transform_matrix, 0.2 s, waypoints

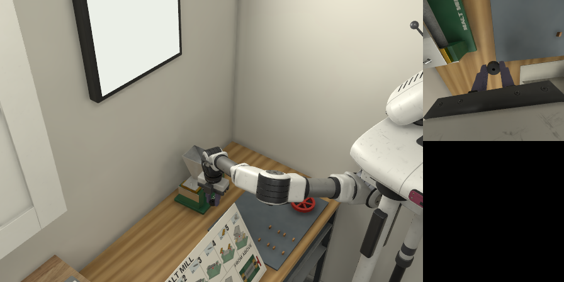R 712 269 130, 0 -1 -100, -93 -36 0, 26. Base. Camera -269 1091 1432, 61 -50 -62, -63 -78 1
matrix: 0.355 -0.935 0.002 0.712 -0.935 -0.355 -0.006 0.269 0.007 0.000 -1.000 0.130; gripper: 0.026
base: 0.000 0.000 0.000

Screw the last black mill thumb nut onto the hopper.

matrix: 0.607 -0.795 0.000 0.788 -0.795 -0.607 0.001 0.273 -0.001 -0.001 -1.000 0.185; gripper: 0.000
